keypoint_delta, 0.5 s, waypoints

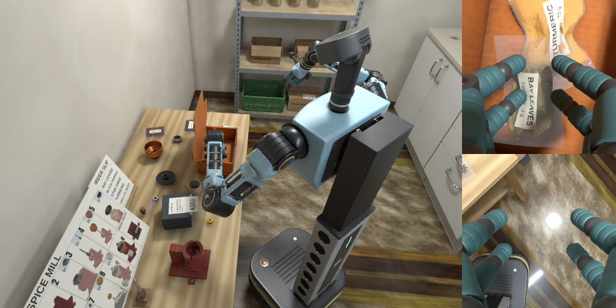R 290 792 1289, -31 89 34, 73 0 68, 55, tips 19 -35 131, 19 35 131, -19 35 131, -19 -35 131. L -69 1028 1034, -3 89 46, 100 0 7, 21, tips 19 18 131, 19 -19 132, -19 -20 131, -19 20 131. Base. Camera 1862, 0 70 71, 100 0 0

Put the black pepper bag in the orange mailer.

R500500500497500497504500503t500500500i500500500m500500500r500500500 L511371440537502489492502502t500511500i500490499m500489500r500511500 B500500500
